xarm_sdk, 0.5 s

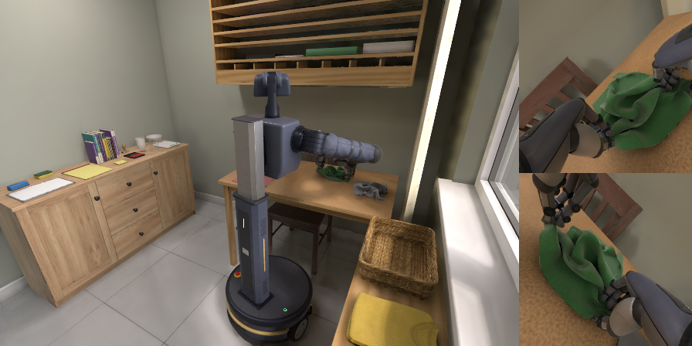R 652 -122 58, 5 3 -100, 85 52 6, 17, tips 15 31 124, 21 66 126, 4 61 126, -13 61 122, -27 61 109. L 618 50 111, 3 0 -100, -100 -4 -3, 0, tips 14 -37 125, 21 -52 126, 4 -51 126, -13 -47 122, -28 -49 109. Base. Camera -895 -838 788, 66 65 -39, 69 -72 -3
right.set_servo_cartesian([652.3, -121.7, 58.1, 176.8, 0.1, 121.2])
right.set_gripper_position(155)
right.move_thumb(15.0, 30.9, 124.3)
right.move_index(21.2, 66.0, 125.7)
right.move_middle(4.1, 60.6, 125.6)
right.move_ring(-12.7, 60.9, 121.8)
right.move_little(-27.3, 61.0, 109.1)
left.set_servo_cartesian([617.8, 49.6, 111.5, -178.3, 0.1, -87.9])
left.set_gripper_position(0)
left.move_thumb(14.0, -36.9, 125.4)
left.move_index(20.8, -51.6, 126.0)
left.move_middle(3.7, -50.7, 125.7)
left.move_ring(-12.7, -46.9, 121.7)
left.move_little(-27.9, -48.9, 109.2)
base.move(0.0, 0.0, 0.0)

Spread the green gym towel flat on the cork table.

right.set_servo_cartesian([644.3, -126.8, 54.9, 177.8, 0.3, 121.1])
right.set_gripper_position(0)
right.move_thumb(15.2, 38.5, 124.2)
right.move_index(21.3, 65.7, 125.9)
right.move_middle(4.0, 50.3, 124.9)
right.move_ring(-12.8, 49.5, 121.9)
right.move_little(-27.6, 51.2, 109.2)
left.set_servo_cartesian([618.1, 49.3, 111.3, -178.3, 0.1, -87.9])
left.move_thumb(19.2, -72.7, 108.6)
left.move_index(19.0, -29.7, 115.8)
left.move_middle(4.7, -41.1, 120.8)
left.move_ring(-12.7, -46.8, 121.7)
left.move_little(-27.5, -49.4, 109.2)
